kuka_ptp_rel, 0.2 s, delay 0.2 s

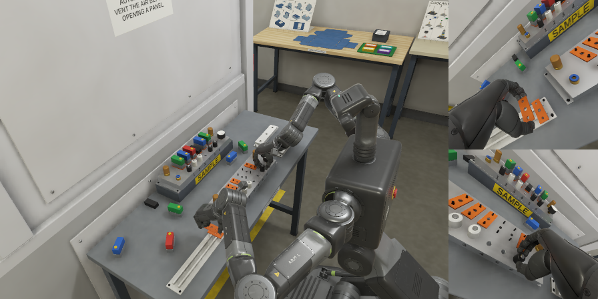R joints 117 37 -109 132 58 -80 102, 433 -99 56, 4 1 -100, 100 -4 4, 17, tips 14 32 124, 25 64 125, 6 63 125, -10 43 55, -22 42 51. L joints 92 78 -79 131 63 -73 56, 434 298 65, 0 0 -100, -100 0 0, 54, tips 15 -12 124, 24 -81 125, 6 -81 125, -10 -42 56, -22 -42 51. Torso joints 213. Base. Camera -56 893 970, 46 -66 -60, -84 -53 -6

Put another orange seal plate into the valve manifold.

R: PTP_REL {A1 1.18, A2 0.35, A3 1.12, A4 -0.06, A5 1.96, A6 -0.38, A7 -1.04}
R: GRIP(22.2)
R: SET_middle({middle_x 0.0, middle_y 2.1, middle_z 0.1})
L: PTP_REL {A1 1.44, A2 -8.80, A3 1.30, A4 -1.27, A5 0.30, A6 -5.62, A7 5.64}
L: GRIP(38.5)
